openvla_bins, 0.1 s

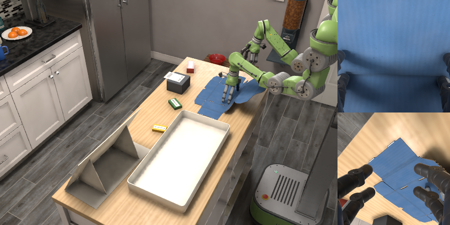R 496 -323 2144, -28 74 61, 34 67 -66, 55, tips 18 -36 147, 18 35 147, -18 36 147, -18 -36 147. L 381 -110 2051, 0 77 64, 49 -56 67, 126, tips 18 74 147, 18 -74 147, -18 -74 147, -18 74 147. Base. Camera 2133, -1 -77 -64

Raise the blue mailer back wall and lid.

121 125 125 126 120 117 112 128 128 128 128 128 128 128 128 128 128 128 128 135 130 126 128 128 128 255 128 128 128 128 128 128 128 128 128 128 128 128 128 128 128
